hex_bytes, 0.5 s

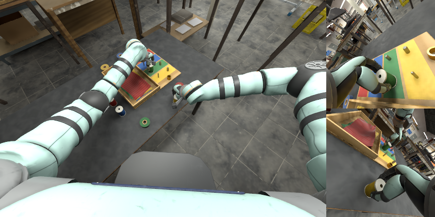R 67 538 330, 1 100 1, -34 0 94, 29, tips 13 17 105, 17 58 105, 3 59 105. L -81 527 547, 0 100 0, -27 0 -96, 34, tips 13 -15 105, 18 -62 105, 3 -62 105. Base. Camera 582, -1 90 44, 100 1 0

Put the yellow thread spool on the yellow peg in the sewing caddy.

800800800800800800D308008008008008008008008008008077FF70E80080080066080084680080179D8008007B07FF800800800
